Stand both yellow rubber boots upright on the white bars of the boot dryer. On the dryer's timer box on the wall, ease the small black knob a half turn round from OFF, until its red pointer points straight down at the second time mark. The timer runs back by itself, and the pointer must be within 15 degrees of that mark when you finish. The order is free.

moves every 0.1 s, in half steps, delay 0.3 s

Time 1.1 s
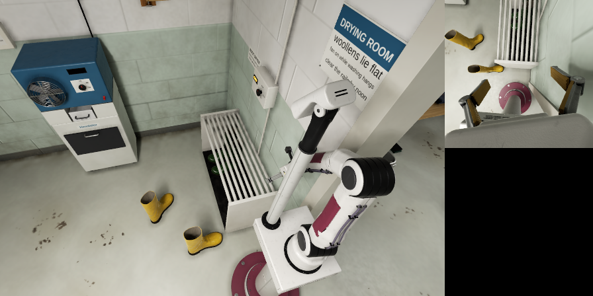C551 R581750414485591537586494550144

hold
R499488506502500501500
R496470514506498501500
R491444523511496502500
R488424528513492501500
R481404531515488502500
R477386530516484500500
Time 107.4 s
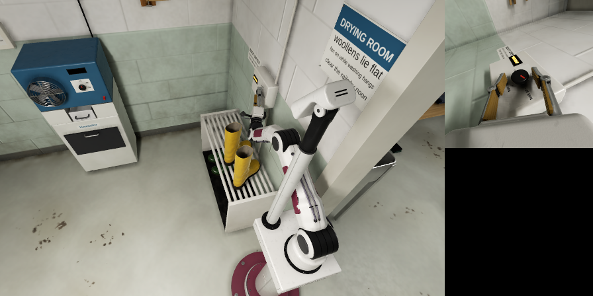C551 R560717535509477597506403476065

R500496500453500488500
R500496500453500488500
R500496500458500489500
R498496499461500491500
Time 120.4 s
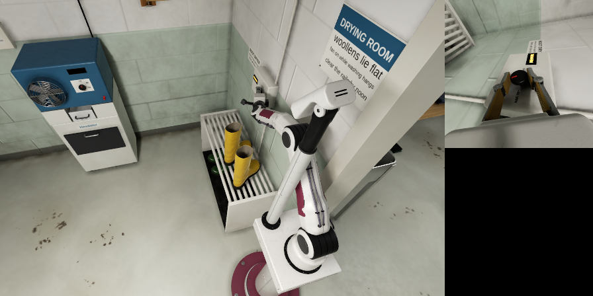C551 R560716535509521597494403522042

R503504499547502512500
R503504499547502512500
R502506501545502511500
R502506501544502512500
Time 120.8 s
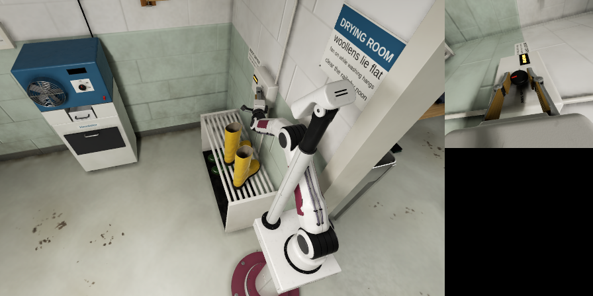C551 R560716535508495600502400495042

R503506499539500509500
R503506499533500508500
R503504499520500505500
hold
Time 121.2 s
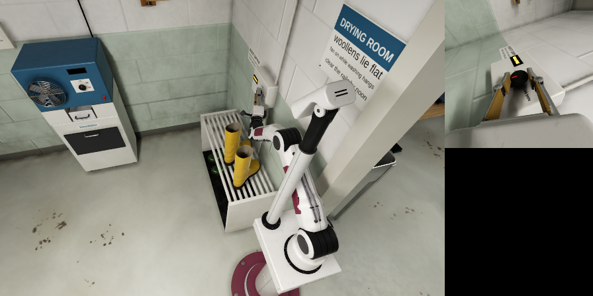C551 R560717535509470595509405469042

hold
hold
R503504499502502501538
hold
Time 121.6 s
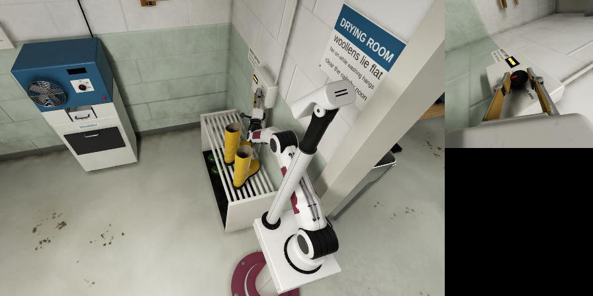C551 R560717535510462592511408461042

hold
hold
hold
hold
R498498499500500500500
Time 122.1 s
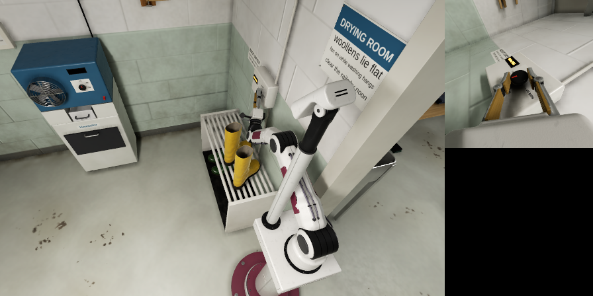C551 R560718535510462592511409461060

R485498493500492500500
R470496484500484500500
R453494474500476500500
R443492463500472500500
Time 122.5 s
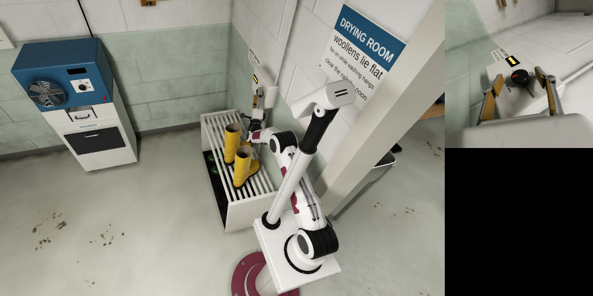C551 R560717534510462592511409461081

R435488454500468500500
R430486446500466500500
R431484444500466500500
R437484446501468498500
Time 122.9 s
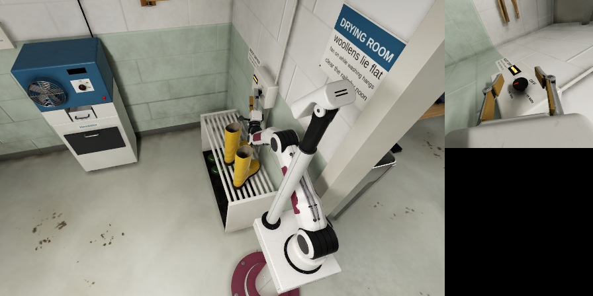C551 R551716529496462592517409463080

R447484449501472498500
R454488456500476500500
R469490470
R486496485500492500500
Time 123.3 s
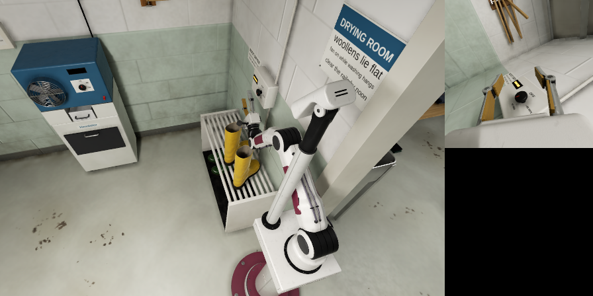C551 R540714519478462590523409467080

R496498495
hold
hold
hold
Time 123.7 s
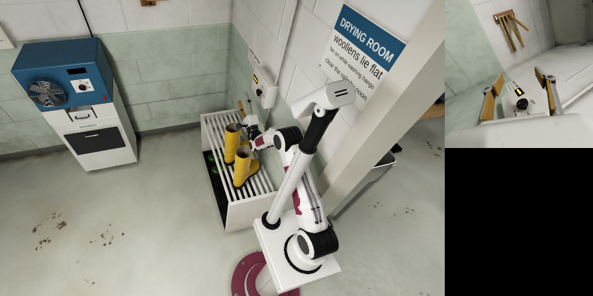C551 R536712515472462588526408469080

hold
hold
hold
hold
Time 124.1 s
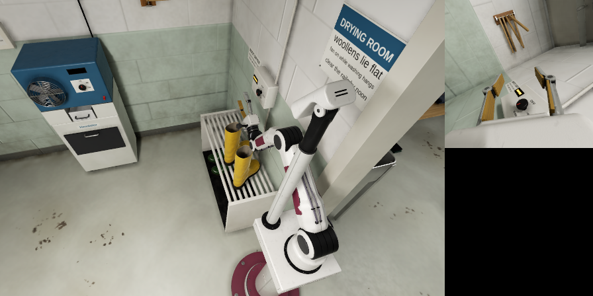C551 R536712515472462588526409469080

hold
hold
hold
hold
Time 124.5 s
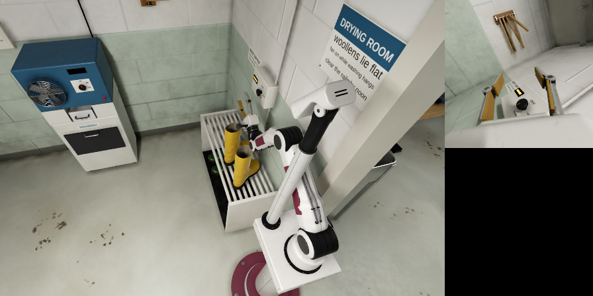C551 R536712515472462588526409469080

hold
hold
hold
hold
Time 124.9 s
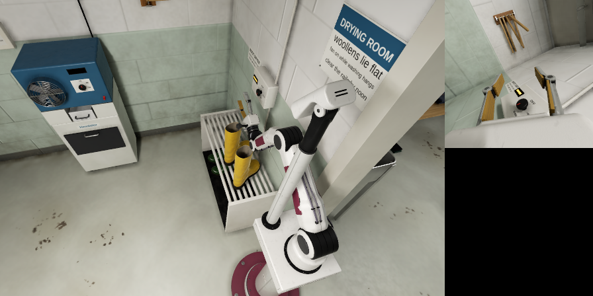C551 R536712515472462588526409469080

hold
hold
hold
hold
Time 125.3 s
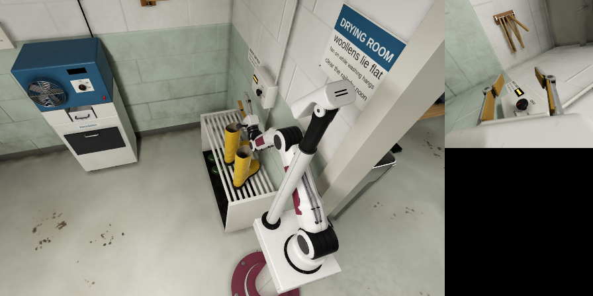C551 R536712515472462588526409469080

hold
hold
hold
hold
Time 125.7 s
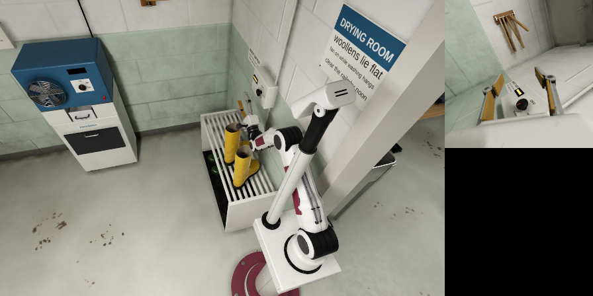C551 R536712515472462588526409469080

hold
hold
hold
hold
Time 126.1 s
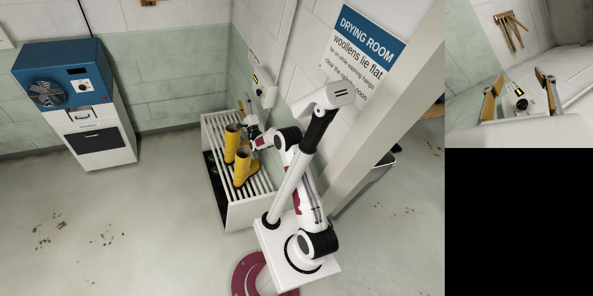C551 R536712515472462588526409469080

hold
hold
hold
hold
